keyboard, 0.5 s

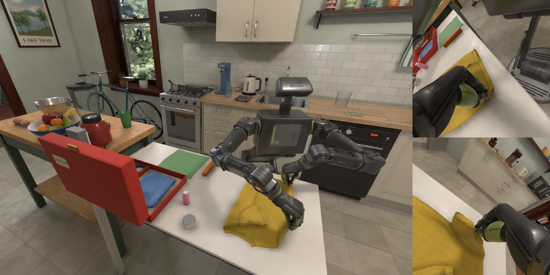R 322 591 476, 13 99 -7, 91 -15 -39, 0, tips 16 43 125, 22 54 127, 4 50 126, -12 47 122, -28 49 109. L 437 632 756, 9 100 -4, 87 -10 -49, 0, tips 15 -38 125, 21 -50 126, 5 -48 125, -13 -47 122, -28 -49 109. Base. Camera 1469, 0 45 89, 100 -1 0

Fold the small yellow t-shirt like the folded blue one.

R> a33 r19 w18 e2 l3 L> a11 r6 w6 k2 l3
